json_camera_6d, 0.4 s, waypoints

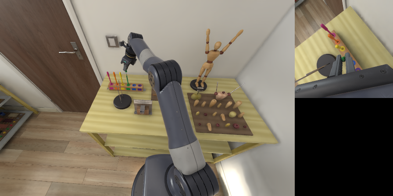R -152 -206 768, -40 45 80, 40 -70 59, 12. Base. Head 4 50. Camera 662, 0 -64 -77
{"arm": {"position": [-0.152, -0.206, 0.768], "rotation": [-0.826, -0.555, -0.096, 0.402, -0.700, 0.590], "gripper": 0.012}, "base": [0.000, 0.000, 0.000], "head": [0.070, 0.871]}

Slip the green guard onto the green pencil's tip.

{"arm": {"position": [-0.153, -0.200, 0.773], "rotation": [-0.830, -0.548, -0.104, 0.394, -0.708, 0.587], "gripper": 0.009}, "base": [0.000, 0.000, 0.000], "head": [0.070, 0.868]}
